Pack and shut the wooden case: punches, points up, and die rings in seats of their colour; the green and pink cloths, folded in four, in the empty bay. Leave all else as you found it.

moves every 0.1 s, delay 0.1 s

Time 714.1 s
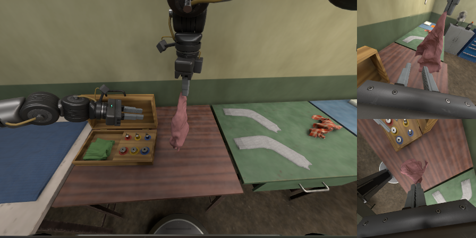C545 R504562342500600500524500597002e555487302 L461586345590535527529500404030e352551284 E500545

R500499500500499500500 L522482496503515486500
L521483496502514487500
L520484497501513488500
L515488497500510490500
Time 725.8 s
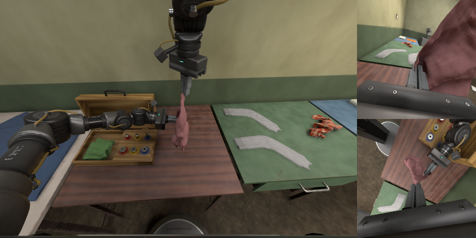C545 R504561343500600500428500569001e552482296 L503610357600509498498500400002e389577316 E500545

hold
hold
hold
hold
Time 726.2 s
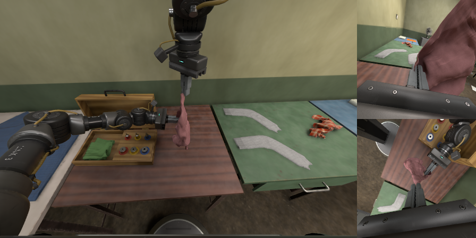C545 R504561343500600500428500569001e552482296 L503610357600509498498500400002e389577316 E500545

hold
hold
hold
hold
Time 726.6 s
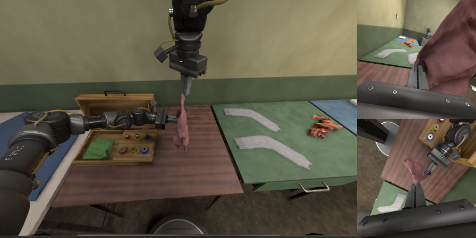C545 R504561343500600500428500569001e552482296 L503610357600509498498500400002e389577316 E500545

hold
hold
hold
hold
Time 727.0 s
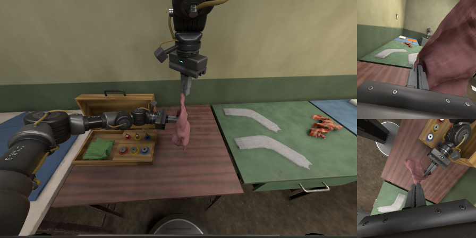C545 R504561343500600500428500569001e552482296 L503610357600509498498500400002e389577316 E500545

hold
hold
hold
hold
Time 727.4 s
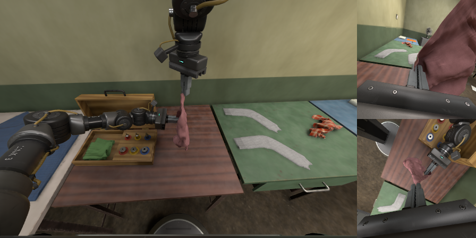C545 R504561343500600500428500569001e552482296 L503610357600509498498500400002e389577316 E500545

hold
hold
hold
hold
